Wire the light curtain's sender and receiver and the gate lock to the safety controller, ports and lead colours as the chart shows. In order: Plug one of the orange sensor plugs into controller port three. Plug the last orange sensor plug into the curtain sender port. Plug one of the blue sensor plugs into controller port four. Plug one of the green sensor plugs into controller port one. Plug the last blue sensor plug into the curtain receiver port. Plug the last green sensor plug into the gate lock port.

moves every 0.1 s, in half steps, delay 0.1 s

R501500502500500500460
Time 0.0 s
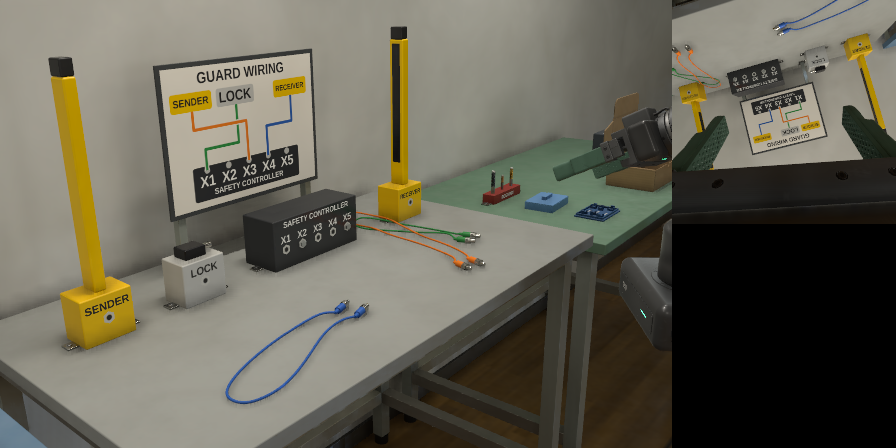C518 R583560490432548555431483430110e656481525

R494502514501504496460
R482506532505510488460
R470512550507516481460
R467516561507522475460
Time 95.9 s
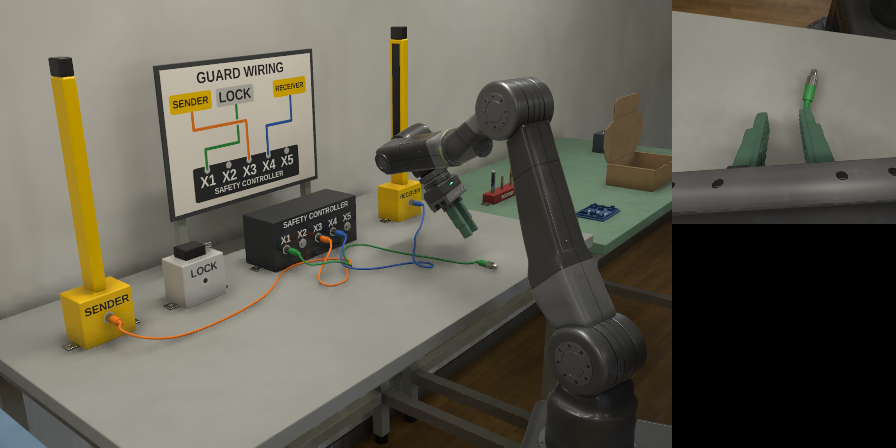C518 R570625613550582471451500413029e575546550

R502508470501530502500
R501508476501526502500
R500506481501520502500
R501502487501512502500
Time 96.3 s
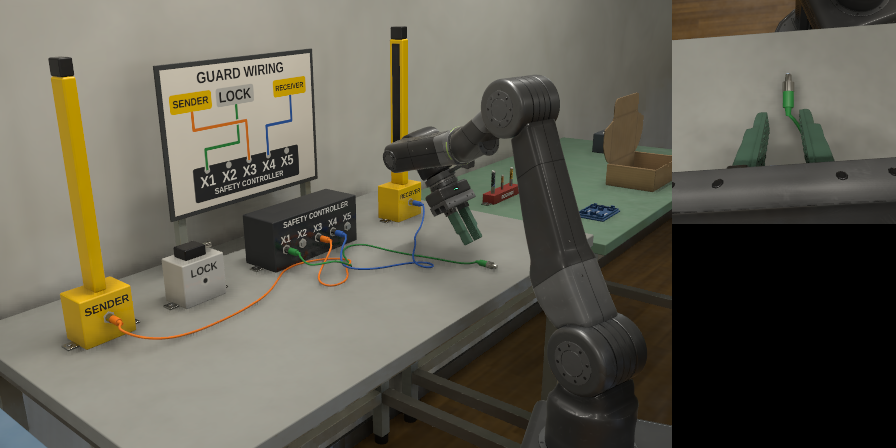C518 R570627607541583462432500427029e577545549

R501500494500504500500
hold
hold
R509508489500502500500
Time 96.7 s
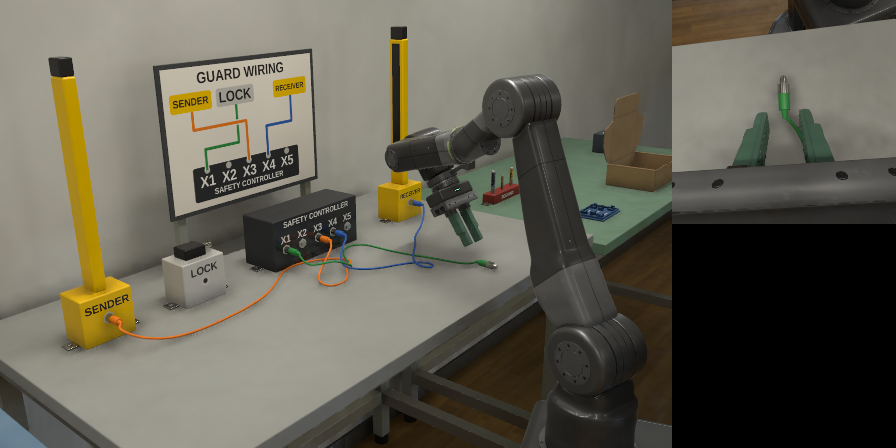C518 R570627607540583461431500428029e578545549

R517518482
R522524478500504500500
R522526478
R517526482501502502500
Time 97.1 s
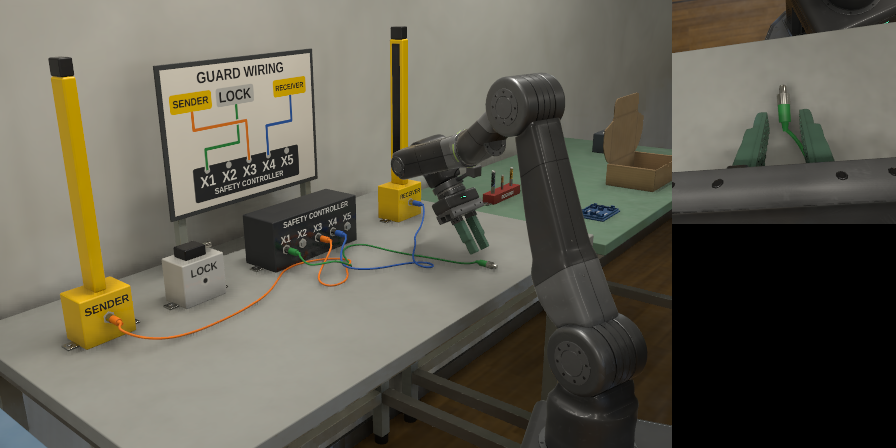C518 R574632603540583460429500429029e579544548

R512526485
R509522489
R506516491
R504508495
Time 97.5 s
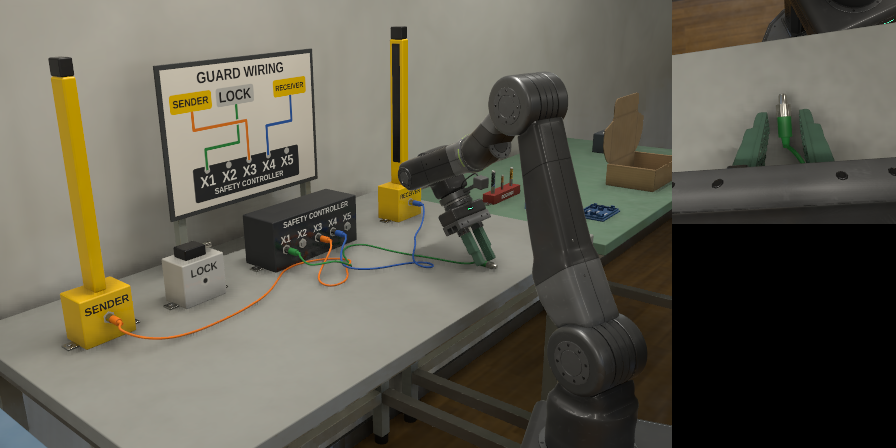C518 R576637601539583460429500430029e580544548

hold
hold
R501498497500500500471
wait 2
R499500498
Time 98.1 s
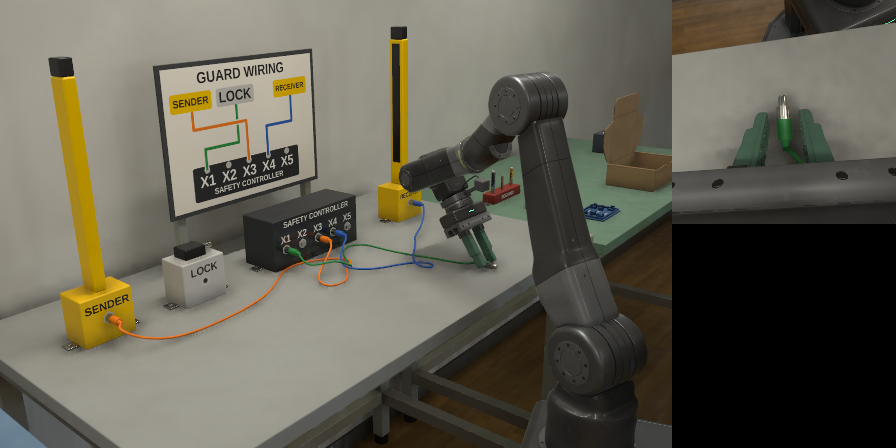C518 R577638600539583460429500430023e580544548

hold
hold
hold
hold
R498476497500498500500
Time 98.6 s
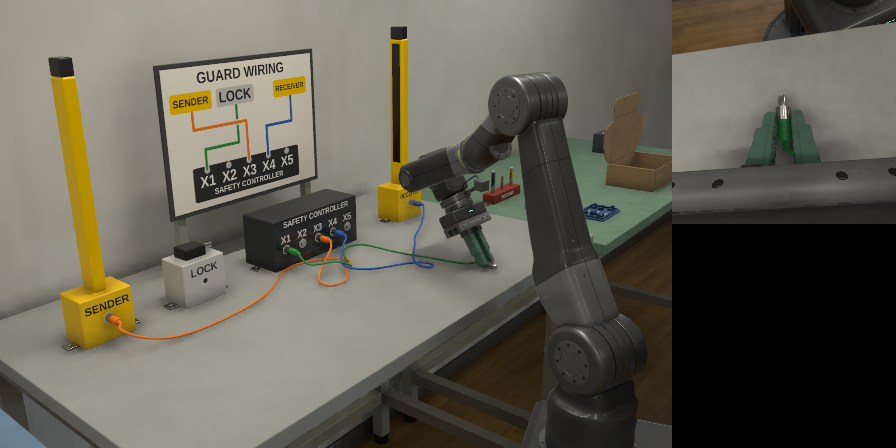C518 R576638600539583460429500430014e580544548

R495456496500494500500
R495448496502482499500
R493454497500472500500
R489456498500466500500
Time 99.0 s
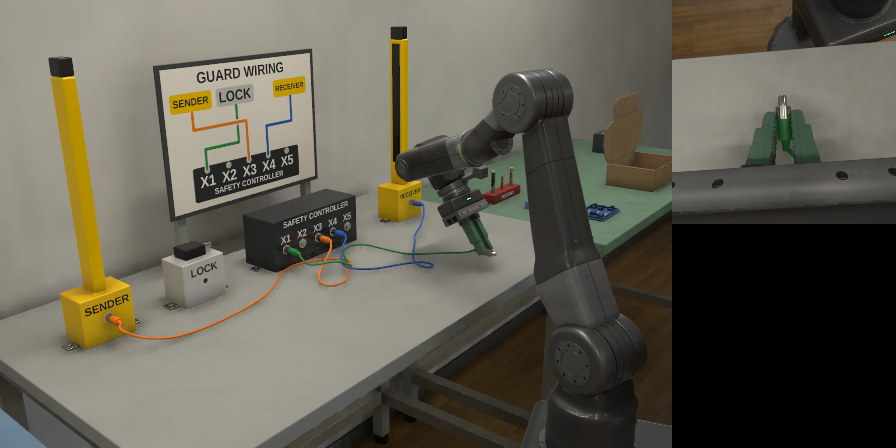C518 R575628600544583465438500422014e581542543

R486456497500462500500
R481458493500462500500
R476462492500462500500
R470466494500462500500
